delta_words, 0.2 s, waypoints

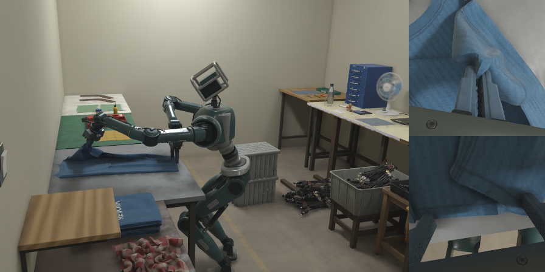R -162 821 2208, 0 100 -3, -30 3 95, 105. L -643 714 2105, -44 84 30, 58 1 82, 5. Base. Camera 1639, 1 29 96, 100 -2 0

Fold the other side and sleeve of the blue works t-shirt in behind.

R down 1 tipaway 0 L right 6 down 14 near 21 tipnear 1 cw 1 tipright 2 close 3 B500500500
